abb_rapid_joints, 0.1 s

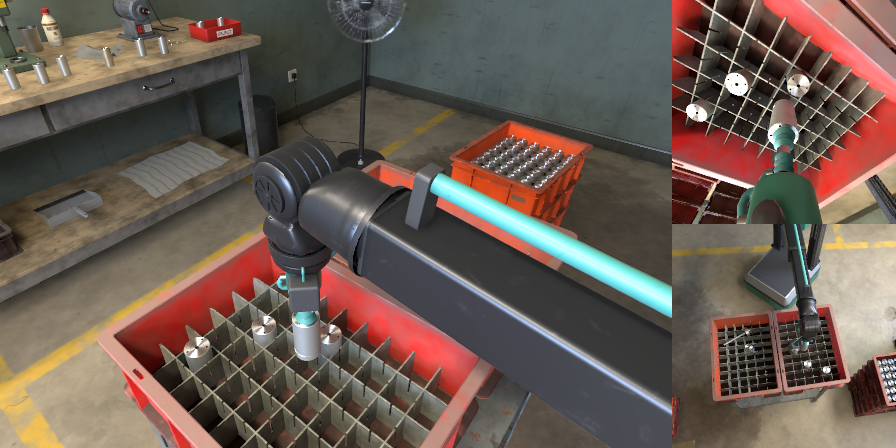R joints -43 96 243 243 0 -95 43, 756 655 150, 0 0 -100, 0 -100 0, 0. Torso joints 619. Camera 400 649 554, 80 -7 -60, -9 -100 0
MoveAbsJ [-42.8,95.7,243.3,243.2,0.0,-95.4,42.8], vmax, fine, tool0;
g_MoveTo 0.0;
Set_torso [618.7];

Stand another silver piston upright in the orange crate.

MoveAbsJ [-42.9,96.1,243.7,243.7,0.0,-95.9,42.8], vmax, fine, tool0;
